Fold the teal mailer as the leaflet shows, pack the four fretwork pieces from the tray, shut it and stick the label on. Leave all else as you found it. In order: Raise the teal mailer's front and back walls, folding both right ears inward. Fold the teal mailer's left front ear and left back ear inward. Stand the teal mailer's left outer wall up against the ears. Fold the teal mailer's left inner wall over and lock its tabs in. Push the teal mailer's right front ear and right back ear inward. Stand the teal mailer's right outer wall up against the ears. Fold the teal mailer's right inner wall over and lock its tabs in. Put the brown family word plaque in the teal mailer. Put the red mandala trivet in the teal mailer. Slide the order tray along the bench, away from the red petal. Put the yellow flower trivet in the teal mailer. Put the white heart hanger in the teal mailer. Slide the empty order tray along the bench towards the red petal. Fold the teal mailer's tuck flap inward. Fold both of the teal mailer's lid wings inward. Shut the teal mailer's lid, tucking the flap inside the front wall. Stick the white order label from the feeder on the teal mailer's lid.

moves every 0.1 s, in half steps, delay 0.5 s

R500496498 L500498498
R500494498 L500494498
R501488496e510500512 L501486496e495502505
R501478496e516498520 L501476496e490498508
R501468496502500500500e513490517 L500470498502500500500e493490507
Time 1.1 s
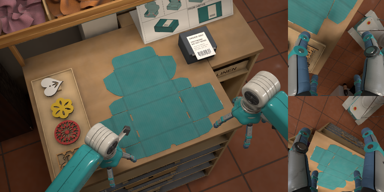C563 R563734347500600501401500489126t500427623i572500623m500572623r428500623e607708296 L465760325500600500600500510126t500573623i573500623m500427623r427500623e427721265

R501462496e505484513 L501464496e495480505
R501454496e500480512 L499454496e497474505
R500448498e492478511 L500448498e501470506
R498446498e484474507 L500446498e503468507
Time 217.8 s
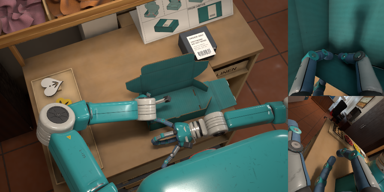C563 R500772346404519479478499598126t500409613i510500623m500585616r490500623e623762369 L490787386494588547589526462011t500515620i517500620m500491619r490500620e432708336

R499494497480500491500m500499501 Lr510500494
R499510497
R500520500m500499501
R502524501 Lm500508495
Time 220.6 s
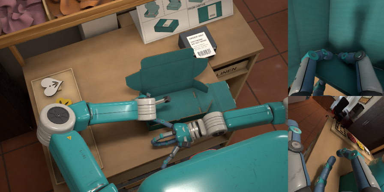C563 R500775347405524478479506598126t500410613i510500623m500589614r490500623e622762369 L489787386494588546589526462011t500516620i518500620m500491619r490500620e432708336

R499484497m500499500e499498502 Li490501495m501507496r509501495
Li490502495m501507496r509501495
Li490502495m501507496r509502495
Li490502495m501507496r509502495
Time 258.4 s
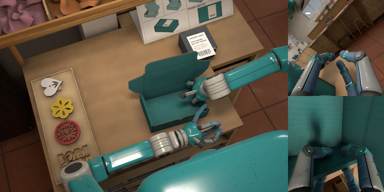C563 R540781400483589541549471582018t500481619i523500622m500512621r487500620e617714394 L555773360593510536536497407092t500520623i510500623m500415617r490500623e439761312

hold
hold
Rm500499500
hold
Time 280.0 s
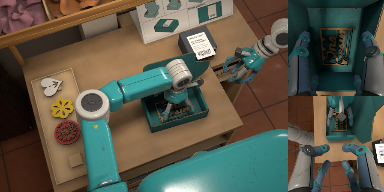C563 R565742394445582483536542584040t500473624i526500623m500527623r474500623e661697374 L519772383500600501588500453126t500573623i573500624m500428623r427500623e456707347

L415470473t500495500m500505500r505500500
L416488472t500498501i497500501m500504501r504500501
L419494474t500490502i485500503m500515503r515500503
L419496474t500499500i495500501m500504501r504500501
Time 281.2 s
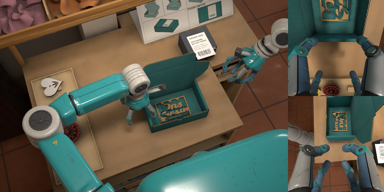C563 R565742394445582483536542584040t500473624i526500623m500527623r474500623e661697374 L479765371500600501588501452112t500564624i562500624m500439624r438500624e422702328

L412502473499496501500e466486436
L412504473e471486440
L409504473500498500500
L408504471500498500500
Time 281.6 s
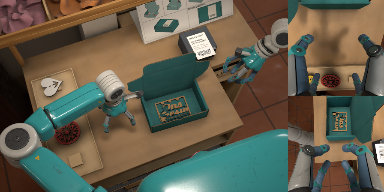C563 R565742394445582483536542584040t500473624i526500623m500527623r474500623e661697374 L462765366500600501588500453118t500566623i566500623m500435623r435500623e410700313

L408504471500498500500
L416502474500498500500
L450500484
hold
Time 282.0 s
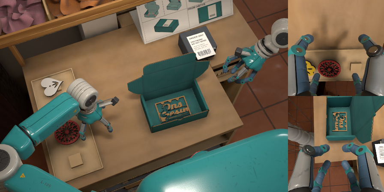C563 R565742394445582483536542584040t500473624i526500623m500527623r474500623e661696374 L443766361500600500589500455118t500566623i566500623m500435623r434500623e403698299

L500496500
hold
hold
hold
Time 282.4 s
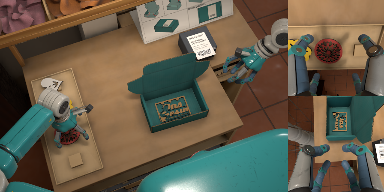C563 R565742394445582483536542584040t500473624i526500623m500527623r474500623e661696374 L424768355500600500590500456118t500566623i566500623m500435623r434500623e400697288

L495518510500502500500t500497500i496500501m500504501r504500501
L491538519500504500500t500492501i489500502m500511502r511500502
L486544524500504500500t500497500i496500501m500504501r504500501
L488544522500504500500t500493501i490500501m500510501r510500501
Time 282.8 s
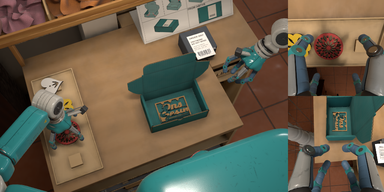C563 R565742394445582483536542584040t500473624i526500623m500527623r474500623e661696374 L423768355500600500590500456118t500566623i566500623m500435623r434500623e400696288

L492546512t500503500i504500499m500495499r496500499
L497548503t500503499
L500542500
L501530499i503500499m500497499r497500499
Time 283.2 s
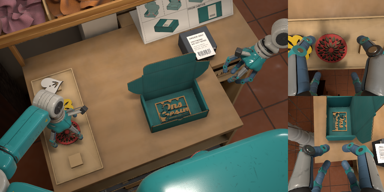C563 R564742394445582483536542584040t500473624i526500623m500527623r474500623e661696374 L421774359500600500589500454106t500561624i559500625m500441625r441500625e401700292

L501516499
hold
hold
L500496497
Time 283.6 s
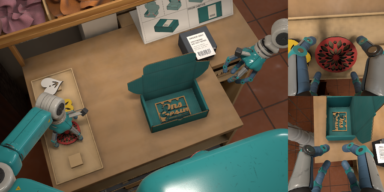C563 R565742394445582483536542584040t500473624i526500623m500527623r474500623e661696374 L420785361500600500588500453111t500562623i562500624m500438624r438500624e402706295

Lt500494500i496500500m500504500r504500500
Lt500486500i488500500m500512500r512500500
Lt500488500r512500500
Li489500500m500511500r511500500
Lt500497500i488500500m500512500r512500500
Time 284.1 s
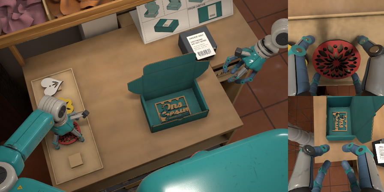C563 R565742394445582483536542584040t500473624i526500623m500527623r474500623e661696374 L420787361500600500588500453112t500563623i563500623m500437623r437500623e402707295

Lt500508500i499500500m500501500r501500500
Lt500503501i493500500m500506500r507500500
Lt500495501i486500499m500513499r514500499
Lt500482499i476500496m500524496r524500496
Lm500519496
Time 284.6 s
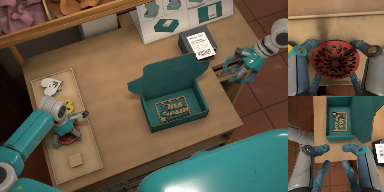C563 R565742394445582483536542584040t500473624i526500623m500527623r474500623e661696374 L420787361500600500588500453088t500550623i551500623m500449623r449500623e402707295

Lt500484497i480500495m500518496r520500495
Lt500485498i481500496r519500496
hold
hold
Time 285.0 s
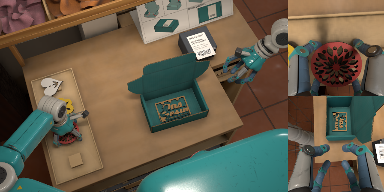C563 R565742394445582483536542584040t500473624i526500623m500527623r474500623e661696374 L420787361500600500588500453078t500550624i541500623m500459623r459500623e402707295

L501496499
L501490499
L500484500
L500482500
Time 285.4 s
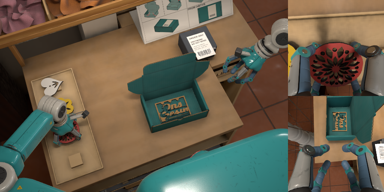C563 R565742394445582483536542584040t500473624i526500623m500527623r474500623e661696374 L420787361500600500588500453072t500547623i538500622m500462622r462500622e402707295

L500478497
L500462497
L501450499
L501462499
hold
